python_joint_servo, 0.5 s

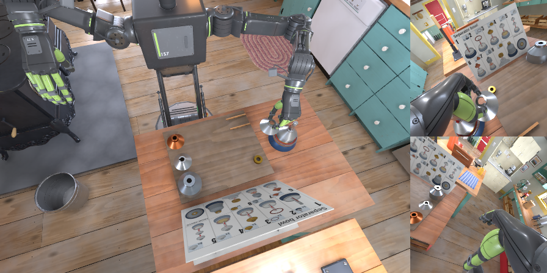R joints 7 120 31 111 -66 79 -146, 368 -325 383, 0 0 -100, 100 0 0, 96, tips 15 -12 123, 21 106 124, 4 106 125, -13 107 122, -28 104 102. L joints 87 76 -75 106 86 -62 36, 500 324 176, 0 -28 -96, -100 1 0, 17, tips 15 -24 124, 15 -66 125, 7 -45 63, -10 -43 57, -22 -42 51. Torso joints 400. Base. Camera 825 -18 827, -43 10 -90, 19 98 1
right.servo_j([0.129, 2.099, 0.540, 1.939, -1.155, 1.377, -2.543])
right.gripper.move(0.096)
right.move_thumb(0.015, -0.012, 0.123)
right.move_index(0.021, 0.106, 0.124)
right.move_middle(0.004, 0.106, 0.125)
right.move_ring(-0.013, 0.107, 0.122)
right.move_little(-0.028, 0.104, 0.102)
left.servo_j([1.519, 1.318, -1.307, 1.845, 1.494, -1.090, 0.632])
left.gripper.move(0.017)
left.move_thumb(0.015, -0.024, 0.124)
left.move_index(0.015, -0.066, 0.125)
left.move_middle(0.007, -0.045, 0.063)
left.move_ring(-0.010, -0.043, 0.057)
left.move_little(-0.022, -0.042, 0.051)
torso.move(0.400)
base.move(0.000, 0.000, 0.000)

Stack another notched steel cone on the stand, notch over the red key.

right.servo_j([0.128, 2.098, 0.540, 1.939, -1.155, 1.376, -2.542])
left.servo_j([1.547, 1.171, -1.244, 1.291, 2.011, -1.401, -0.426])
left.gripper.move(0.002)
left.move_thumb(0.016, -0.035, 0.121)
left.move_index(0.017, -0.056, 0.123)
left.move_middle(0.007, -0.045, 0.064)
left.move_ring(-0.010, -0.043, 0.056)
